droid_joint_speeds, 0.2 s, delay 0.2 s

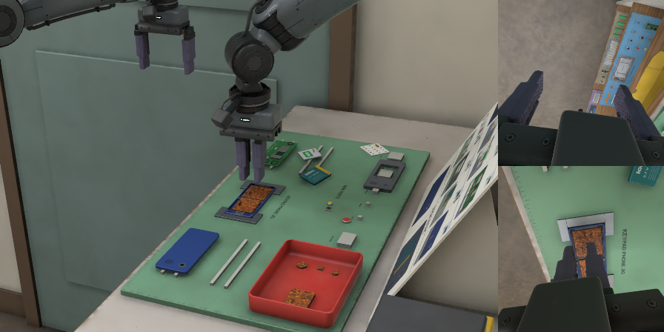R joints 23 66 -81 121 -50 -46 124, 191 -283 50, 0 0 -100, 3 -100 0, 16. L joints 14 -8 -27 85 -2 -101 30, 463 17 126, 0 0 -100, 0 -100 0, 94. Torso joints 623. Base. Camera -965 -754 661, 83 34 -43, 37 -93 -2

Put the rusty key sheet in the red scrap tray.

[0.13, -0.03, -0.19, -0.06, 0.11, 0.02, -0.02, 0.83, 0.00, 0.00, 0.00, 0.00, 0.00, 0.00, 0.00, 0.00, 0.002, 0.000, 0.000, 0.00]
